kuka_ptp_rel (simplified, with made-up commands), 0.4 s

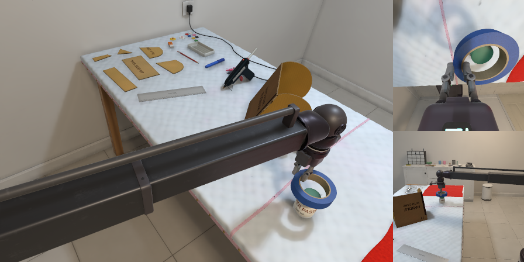R joints 12 284 305 0 -90 -11, 1098 -216 116, 0 -1 -100, 0 -100 1, 15. Torso joints 561. Camera 578 -375 671, 47 56 -68, 80 -60 6

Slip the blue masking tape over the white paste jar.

PTP_REL {A1 0.05, A2 0.4, A3 0.4, A4 0.07, A5 -0.02, A6 -0.05}
GRIP(0.8)
SET_torso({t1 -11.0})
